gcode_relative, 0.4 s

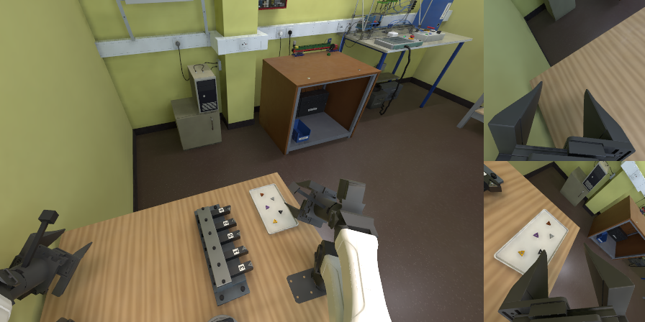R 279 -289 112, 82 12 -56, 52 -57 64, 66. L 299 320 117, 70 -14 -70, -52 -77 -37, 75. Camera -81 -23 650, 70 -20 -69, -28 -96 0

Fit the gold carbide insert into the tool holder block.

T1 G91 G1 X-4.7 Y15.6 Z0.3 A-6.2 B6.3 C11.1 S52.8
